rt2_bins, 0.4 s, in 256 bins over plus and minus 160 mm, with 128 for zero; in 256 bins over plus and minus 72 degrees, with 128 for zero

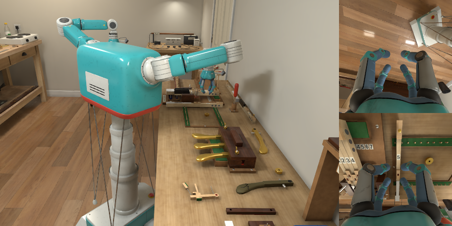R 460 -228 959, 1 0 -100, -100 2 -1, 36, tips 0 -25 122, 25 0 123, 0 25 123, -25 0 123. L 300 442 1069, 1 0 -100, 29 -96 0, 35, tips 0 25 123, 25 0 123, 0 -24 123, -24 0 123. Base. Camera -756 -1050 1460, 67 62 -41, 68 -73 2

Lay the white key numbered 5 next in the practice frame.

0 122 125 106 128 129 128 182 128 128 128 128 128 128 128 128 128 128 128 128 128 128 128 128 128 128 183 128 128 128 128 128 128 128 128 128 128 128 128 128 128 128
